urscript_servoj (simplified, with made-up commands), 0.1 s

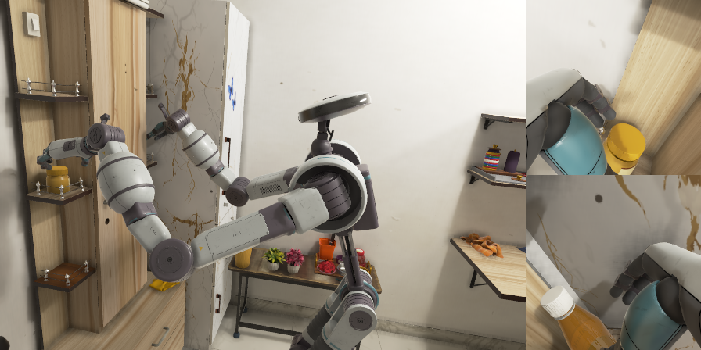R joints 78 12 -14 85 -20 -94 99, 960 -324 1333, 82 5 -58, 7 -100 0, 76, tips 21 10 153, 30 106 155, 6 106 154. L joints 78 28 -22 90 29 -77 77, 946 239 1312, 52 -56 -64, -76 -65 -5, 86, tips 21 -4 153, 30 -111 154, 6 -111 155. Torso joints 514. Base. Camera 27 1202 1629, 21 -94 -26, -97 -24 8
right: servoj([1.3652, 0.2180, -0.2380, 1.4914, -0.3506, -1.6337, 1.7364])
right: rq_move(92)
right: set_thumb([0.021, 0.010, 0.153])
right: set_index([0.030, 0.106, 0.155])
right: set_middle([0.006, 0.106, 0.154])
left: servoj([1.3559, 0.4891, -0.3782, 1.5639, 0.5080, -1.3467, 1.3520])
left: rq_move(70)
left: set_thumb([0.021, -0.004, 0.153])
left: set_index([0.030, -0.111, 0.154])
left: set_middle([0.006, -0.111, 0.155])
set_torso([0.514])
set_base([0.000, 0.000, 0.0000])

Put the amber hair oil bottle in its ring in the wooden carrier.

right: servoj([1.3753, 0.2007, -0.2434, 1.4171, -0.3650, -1.5715, 1.7660])
right: rq_move(90)
left: servoj([1.4381, 0.4742, -0.3975, 1.3672, 0.6406, -1.2776, 1.1312])
left: rq_move(69)
left: set_middle([0.006, -0.112, 0.155])
